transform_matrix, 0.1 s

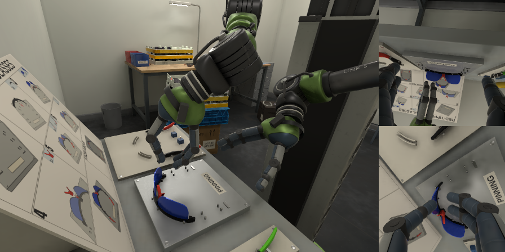R 417 -105 72, 20 -8 -98, -78 60 -21, 16, tips 0 -17 146, 12 16 147, -12 16 147. L 277 -22 51, 77 -28 -57, 29 95 -6, 126, tips 0 75 145, 12 -74 147, -12 -74 147. Base. Camera 614 184 313, -59 -69 -43, -77 63 4
right matrix: -0.599 -0.776 0.198 0.417 -0.799 0.597 -0.079 -0.105 -0.057 -0.205 -0.977 0.072; gripper: 0.016; thumb: 0.000 -0.017 0.146; index: 0.012 0.016 0.147; middle: -0.012 0.016 0.147
left matrix: -0.562 0.293 0.773 0.277 0.119 0.954 -0.276 -0.022 -0.819 -0.063 -0.571 0.051; gripper: 0.126; thumb: 0.000 0.075 0.145; index: 0.012 -0.074 0.147; middle: -0.012 -0.074 0.147
base: 0.000 0.000 0.000

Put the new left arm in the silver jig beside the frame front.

right matrix: -0.744 -0.650 0.152 0.405 -0.666 0.740 -0.093 -0.123 -0.052 -0.171 -0.984 0.072; gripper: 0.017; index: 0.012 0.017 0.147; middle: -0.012 0.017 0.147
left matrix: -0.561 0.294 0.774 0.277 0.119 0.954 -0.275 -0.022 -0.819 -0.062 -0.570 0.051
